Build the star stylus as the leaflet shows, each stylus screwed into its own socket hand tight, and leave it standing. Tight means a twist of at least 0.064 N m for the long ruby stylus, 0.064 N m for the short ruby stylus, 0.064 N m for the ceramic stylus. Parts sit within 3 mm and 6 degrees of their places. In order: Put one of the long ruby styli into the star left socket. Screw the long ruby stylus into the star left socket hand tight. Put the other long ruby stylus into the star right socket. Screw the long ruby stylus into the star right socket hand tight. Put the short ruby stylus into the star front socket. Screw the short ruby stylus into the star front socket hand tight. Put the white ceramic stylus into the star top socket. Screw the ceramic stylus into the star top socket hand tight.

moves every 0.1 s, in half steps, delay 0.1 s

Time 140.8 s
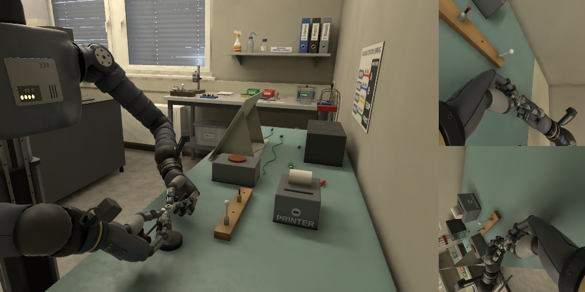C517 R470578374533500594542590485003t514539624i524559625m506555624r490540562l479539556e366540313 L476578389479500402417447518004t515463624i523445625m506443625r490457556l478458550e444562517

R502502499538500609500t502513495i498493497r500500497l500500498
R502504499539500611500t503514495i498492498m500497499l500500498e596480536
R500504500538500605500r500501497l500501498
R500502500532500585500i499493498l500501498
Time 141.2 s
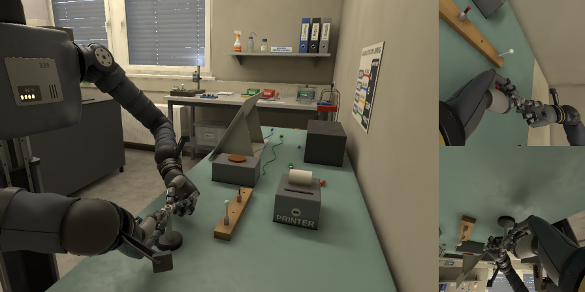C517 R471578374534501594462592512003t514539624i524559625m506554624r490540559l479540553e384533317 L476578389479500402417447518004t515463624i523445625m506443625r490457556l478458550e444563517

R498502501523500558500
R498502501511500528500
R498504501505500509500r500501499l500501499
hold
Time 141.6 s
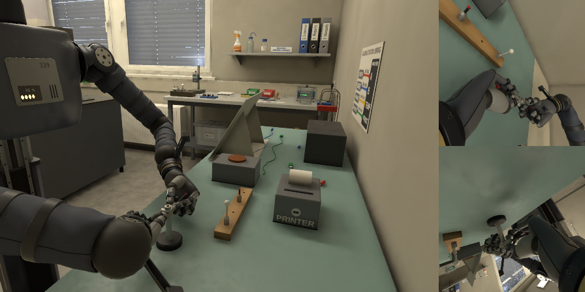C517 R471578374533502594432570523002t514539624i525558626m506554625r490541557l478541552e396533325 L476578389479500402417447518004t515463624i523445625m506443625r490457556l478458550e444562517

hold
R500500500500500500500r500501499
hold
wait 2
R498502501499500494500t503510496i498495498m500498499
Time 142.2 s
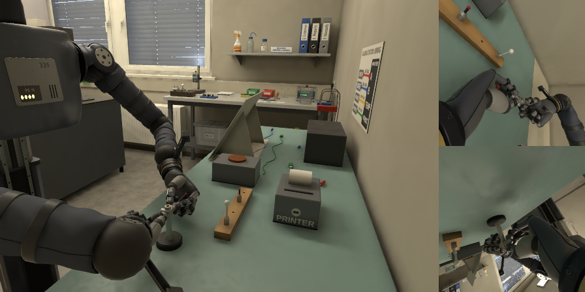C517 R471578374533501594432569523002t514539624i525558626m506554625r490542556l478542551e396533325 L476578389479500402417447518004t515463624i523445625m506443625r490457556l478458550e444562517

R497504499495500482500t501503499i499499500m500499500
R497504499481500449500t500499500i500501500m500501500 Lt500487495m500506497
R497504499468500415500t500498500i501502500m500503500
R499502498461498398500t500498500i501503500m500504500e408502451
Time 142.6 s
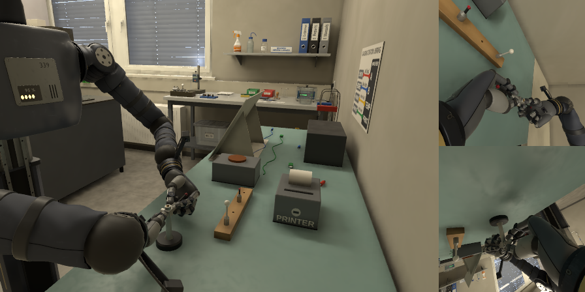C517 R471578374534501594446582518004t514537624i524559626m506553624r490542556l478542551e391533321 L476578389479500402417447518004t515463624i523445625m506443625r490457556l478458550e444562517

R500500500460498392500i500502500m500503500
R500498500459500390500i499500500
R500498500460500392500t500501499i500499500
R498498501463500401500e430546507
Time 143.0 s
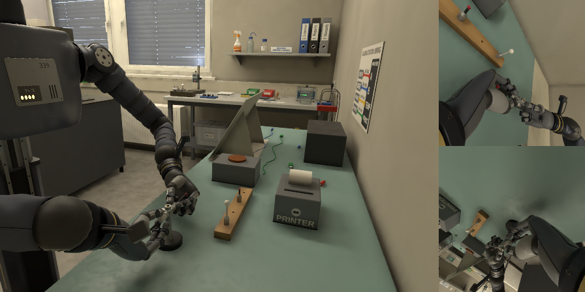C517 R471579374533501594523597491010t514534625i525561626m506558624r490542556l478542551e371537313 L476579389479500402417447518004t515463624i523445625m506443625r490457556l478458550e444562517

R500498500469500412500i500499500m500501501r500500503l500500502
R500498500472500422500t501503501m501497501r500498510l501498509
R501500502474500430500i499498500m501501501
R500500500480502444500t501504500
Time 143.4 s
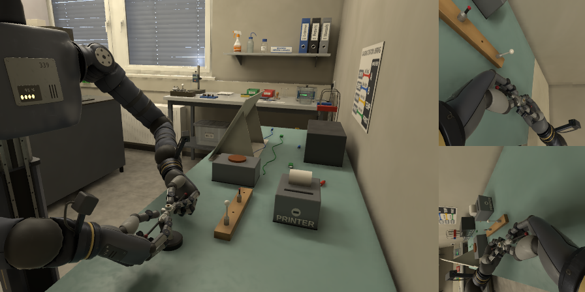C517 R470578374533501595578557472009t514536624i525561626m506558625r490541559l478541554e358550318 L476579390479500402417447518004t515463624i523445625m506444625r490457556l478458550e444562517

Rt500506500
R502500499504500507500t500502499i499496499m500498499
R503498501516500541500t501506498i499494498m499495498r500500499l500500499
R501498502524500564500t501510496i498492497m499493497r500500497l500500497
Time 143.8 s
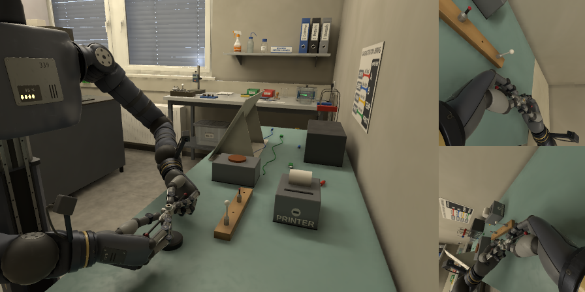C517 R470578374533501594587537469006t515539625i524561626m507558626r490540566l479539560e354559325 L476579390479500402417447518004t515463624i523445625m506443625r490457556l478458550e444562517

R499500498530502577500e552402441
R501500497532502590500i499494498m500495498r500500497l501500497
R501502497535502600500t503510497r500500497l501501498
R502502499539500607500t503511496l501501498
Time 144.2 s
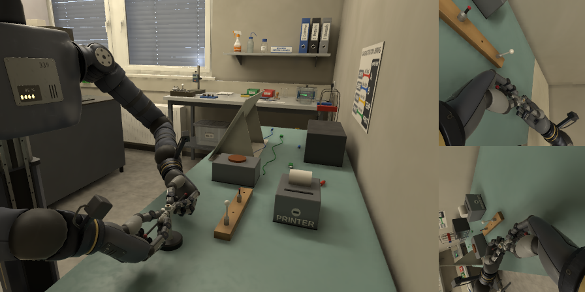C517 R470578374534500594552584481003t514539624i524559625m506556625r490540563l479540557e365540313 L476579389479500402417447518004t515463624i523445625m506443625r490457556l478458550e444562517

R502502499541500610500t503513496i498493498r500500497l500500498
R502504499539500611500t503514495i498492498l500500498
R502504499538500605500t503515495m500497499r500500497l500500498e596488545
R500502500533498587500l500500498
